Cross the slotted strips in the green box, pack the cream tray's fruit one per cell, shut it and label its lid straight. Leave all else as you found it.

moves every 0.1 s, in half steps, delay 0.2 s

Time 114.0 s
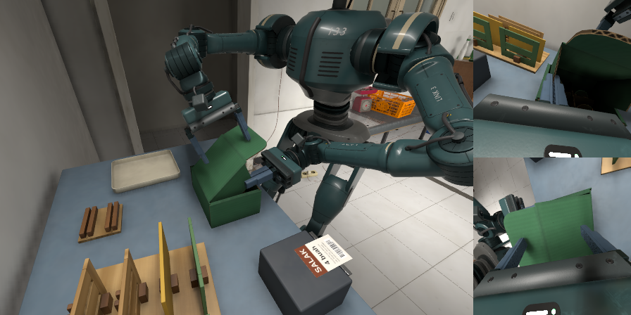C532 R497572372541591492415535460107e466520451 L506588360413516453451493587002e595549331

R487546494
R492528497
hold
hold
L500498500501500498516
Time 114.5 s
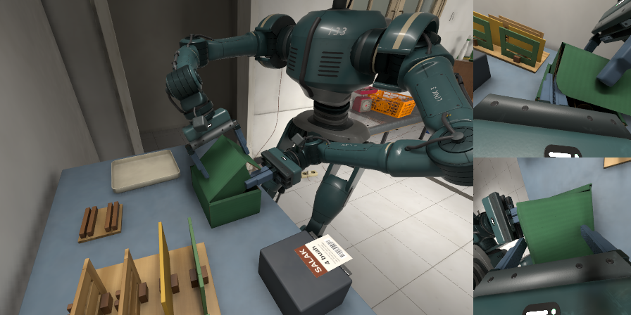C532 R496581372542590493415536461107e466526451 L506588360413516453451493587002e594549331

hold
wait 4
R497510498 L500498500
L498498503503500499500
R499510497498500503500
hold
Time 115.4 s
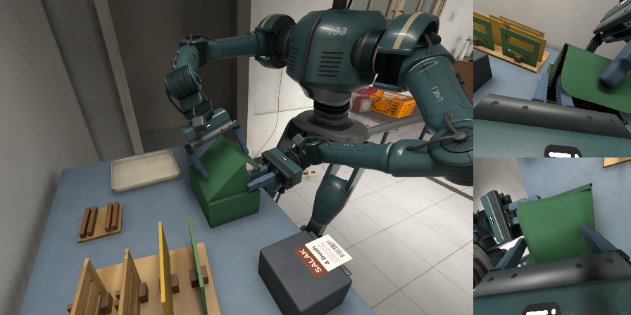C532 R496581372542591493416536460108e466526451 L507588359414517453451493587017e595548331

L507498507
L526494515e509498501
L543492519e518496498
L550492515
R495514497498502506485 L551492493
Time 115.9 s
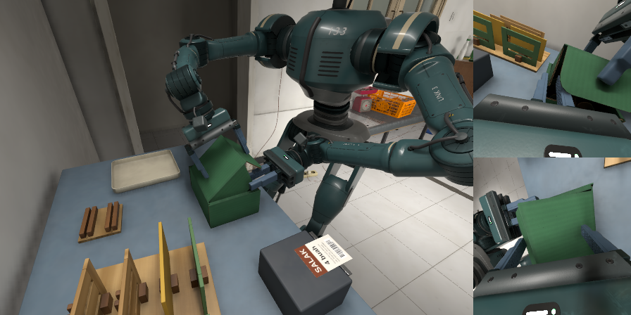C532 R496581372542590493416536460109e466525451 L509588360414517452451493587018e596548331

R492516494496500509500 L543490461
R489516495495500511478 L539490435e576452484
R489514495496500509500 L541488424
R493510496 L539488432
L527492449
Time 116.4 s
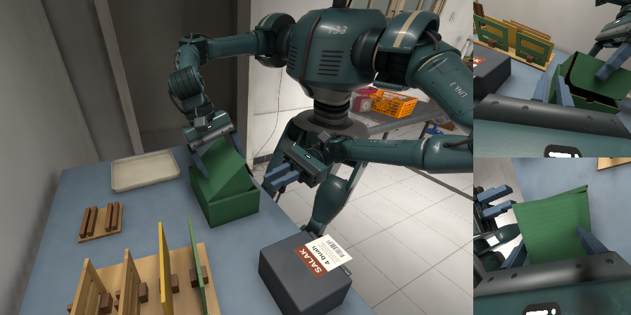C532 R495583371536593490414530459087e466525451 L521585355414517452451492587018e610543328

R497512498499500504500 L514496468
R500516500495500511500 L505498486
R502520501492500519500
R503524502489500524500
R503524502489500524500e496482507
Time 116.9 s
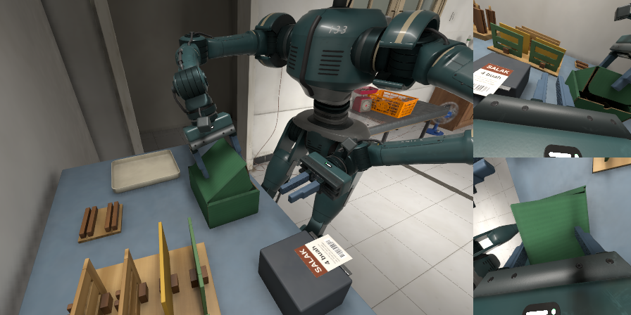C532 R494584371531594488412523459085e466524451 L528582343414517453451492587018e625535328

R503520502490500518500
R502514501495500511500
hold
hold
hold
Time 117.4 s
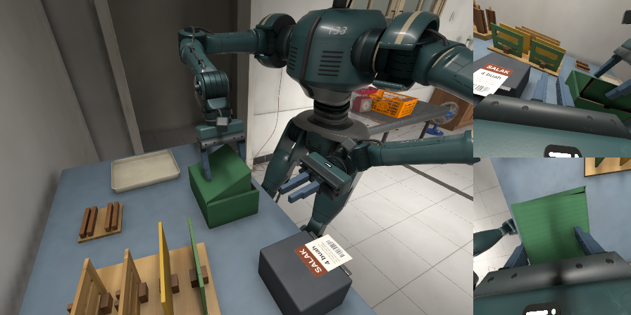C532 R496588371513597479409503458085e465520453 L528582343414517452451492587018e625535328

R505508503499498502511
R510510507498498503525
R516510508501500503500
R514510507
R510514507
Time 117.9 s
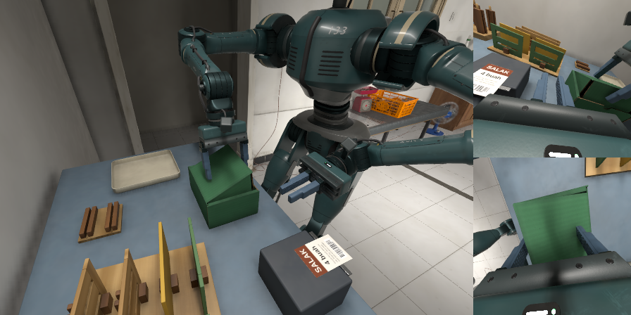C532 R497589372510597477410500457099e465520453 L528582343414517452451492587018e625535328

R508520506
R508524506
R507524504
R505522503
R503520502
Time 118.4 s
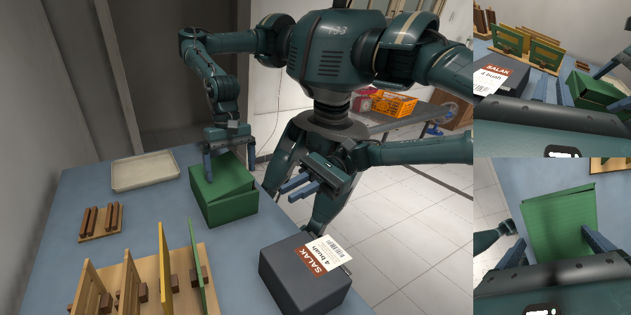C532 R499591373509597477409499458110e465521453 L528582343414517452451492587018e625535328

R503518502
R503514502502500497500
hold
hold
hold
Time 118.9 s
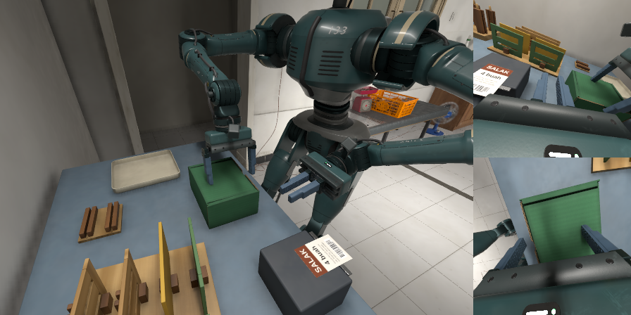C532 R499593373508597477409498458110e465522453 L528582343414517452451492587018e625535328

hold
hold
hold
R503492502 L498500496492504494532
R501468506503502495460 L498498492483510486500
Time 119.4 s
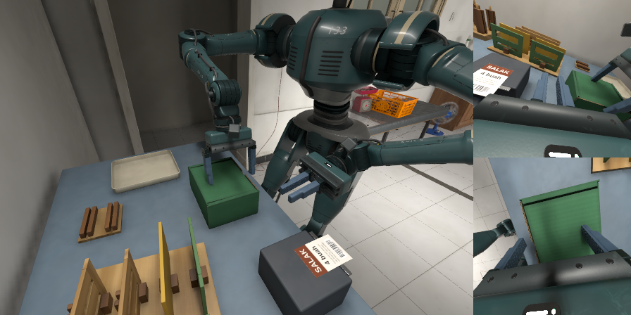C532 R499593373508597477409497458110e465522453 L528582343414517452451492587018e625535328

R489444512502508497460 L499496487473516479500e535482505
R476436525504518498460 L500494486466522475500e542480509
R454444544504530498460 L500496483462524474500
R437456561506542499460e475464570 L498496482460524473500
R429462570506548499460e478468572 L498496482460524470500
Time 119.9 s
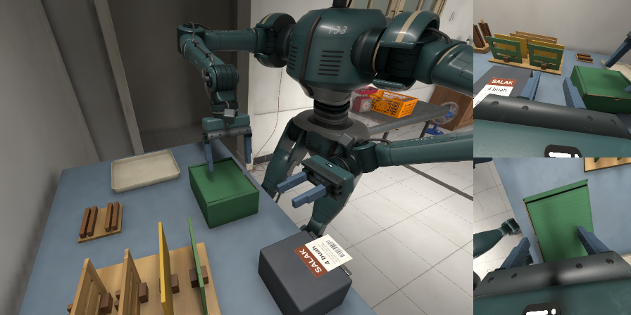C532 R496582377508597478406500466085e462515460 L527581340411522460464519591050e632531329

R430462571507548500460e481470574 L501494481460524470500e528482509
R430464571507548500460e487474573 L501496481461524472500
R433464571507548500460 L502498479461524472500
R434464569507546500460 L500496478459524472500e513486506
R439468562506542502465 L501496481459524472500e514488505
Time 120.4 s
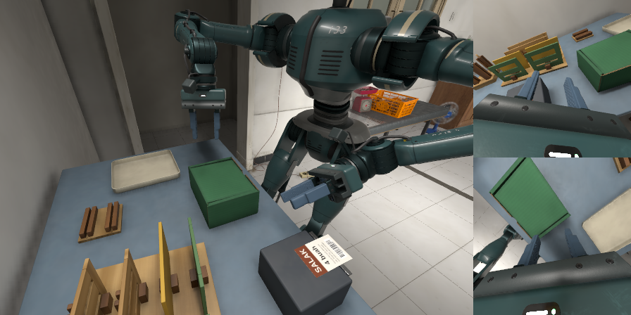C532 R477571396499598482401501510040e457507480 L527580335410533471494557582050e639525331

R454476546504532501500 L502496479460524470500e509490504
R472484531503520499500 L502496479460524470500
R486492514502510501500 L500496478460524470500
L500496478460524470500e496486495
R500502500 L502498479463524473500e498494499
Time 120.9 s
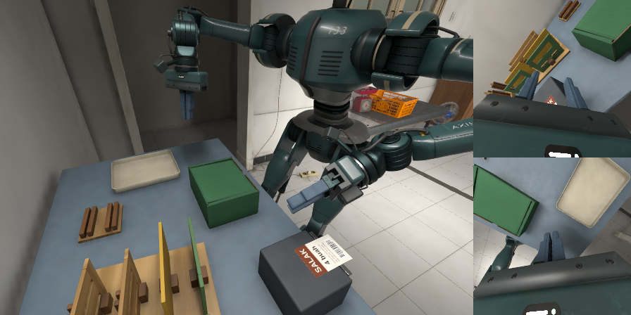C532 R465564409495599487408500539000e457505491 L527579330415546476529580553050e641521332

L503500481466520475500e498496499
L503496485472516481500e498498499
L501498491482512488500e498500499
L501500496492506494500
hold
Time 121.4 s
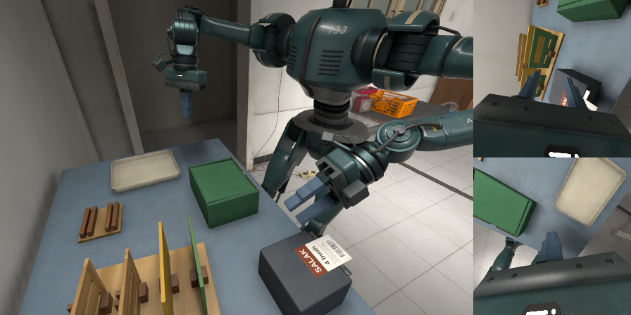C532 R465565409494599487408500540000e457505491 L528578326421556475552583522050e640520332

hold
hold
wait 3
B497501505
B489503520
B480506537
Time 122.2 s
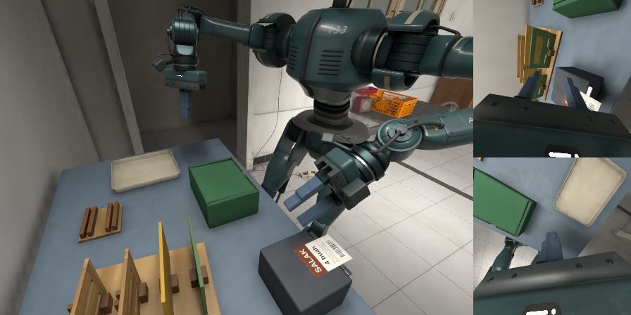C532 R465565409494599487408500539000e457505491 L528578325422557475554582518050e640520332

R504496501500500500500 B474508546
B474507544
B482505531
L497500501
hold
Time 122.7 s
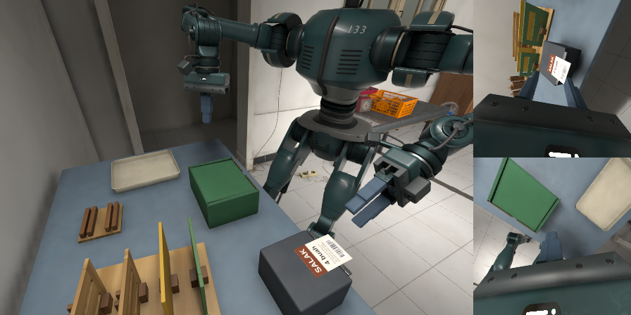C532 R484564399496599486403500526000e464505478 L559578325426557464551582525050e668520347

hold
hold
hold
hold
hold
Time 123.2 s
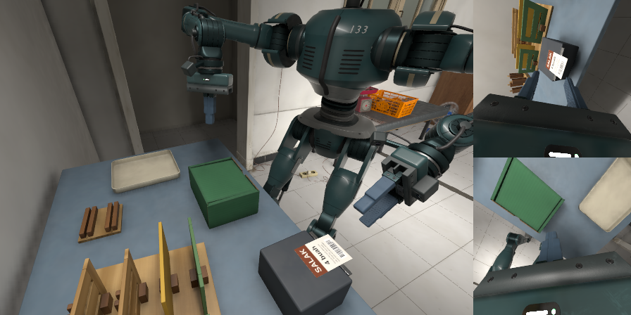C532 R483564398496599486403500526000e464505478 L558578324426557464551582526050e668520347

hold
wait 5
L492514497
L483528493
L473538489
L470542487
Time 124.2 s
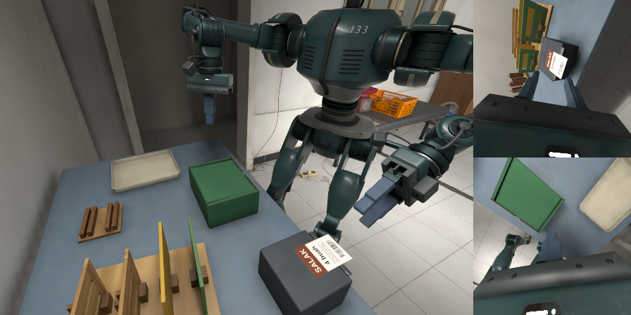C532 R483564398496599486403500526000e464505478 L557580324426557464551582526050e666520346

L470536487500498500500
L473528487
L475520488
L480516491
L488508497
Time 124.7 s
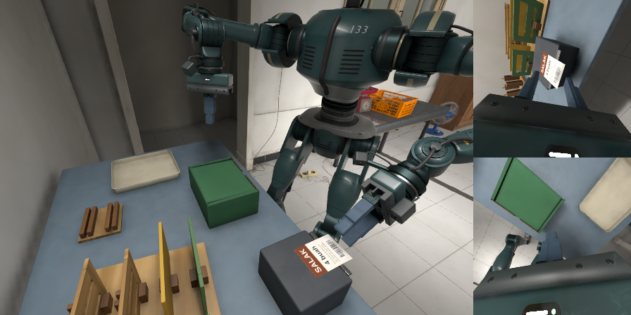C532 R483564398496599486403500526000e464505478 L550589320427557463551582526050e656524341

L497502498
hold
L502500501500500500460
L502500501500500500460
L500500500500500500460
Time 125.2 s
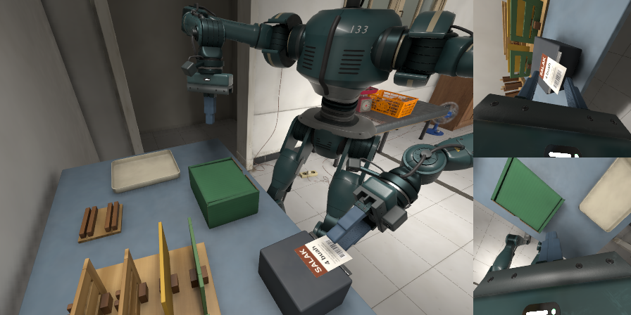C532 R483564398496599486403500526000e464505478 L547591319427557463551582526050e654525340

L500500500500500500461
hold
hold
hold
hold
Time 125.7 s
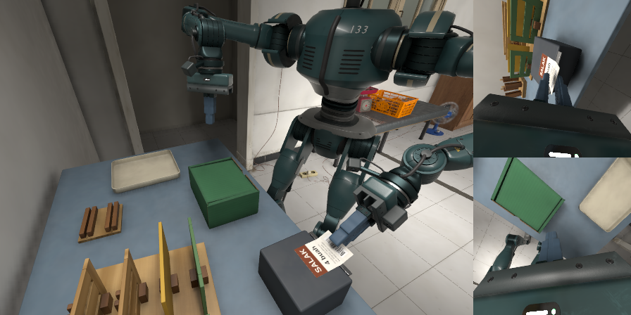C532 R483564398496599486403500526000e464505478 L548591319427557463551582526004e654525340

hold
hold
L511488505
L524474511
L533468515
